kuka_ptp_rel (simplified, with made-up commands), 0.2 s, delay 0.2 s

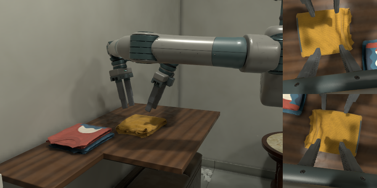R joints 92 -2 -91 100 -111 91 103, 557 157 106, 38 4 -93, 1 -100 -3, 53. L joints 94 23 -96 71 -76 98 -131, 672 157 107, -24 4 -97, -1 100 4, 54. Torso joints 690. Base. Camera 100 1191 403, 43 -88 -21, -90 -44 -1

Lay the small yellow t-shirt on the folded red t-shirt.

R: PTP_REL {A1 -0.69, A2 3.01, A3 0.47, A4 1.85, A5 1.00, A6 -0.69, A7 -1.00}
R: GRIP(64.5)
L: PTP_REL {A1 -0.36, A2 -3.26, A3 -0.62, A4 -3.93, A5 1.09, A6 0.88, A7 -0.62}
L: GRIP(63.7)
